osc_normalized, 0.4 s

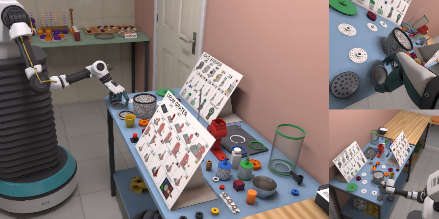R 439 -457 28, 0 1 -100, 64 -77 -1, 75, tips 15 2 125, 23 92 125, 6 92 125, -10 40 66, -22 39 60. Base. Camera -221 -1973 822, 48 75 -45, 85 -52 4

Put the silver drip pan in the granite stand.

[0.001, 0.001, -0.055, 0.000, 0.000, 0.000, -0.58, 0.000, 0.000, 0.000, 0.000, 0.000, 0.000, 0.000, 0.000, 0.000, 0.000, 0.000, 0.000, 0.000, 0.000, 0.000, 0.000, 0.000, 0.000]
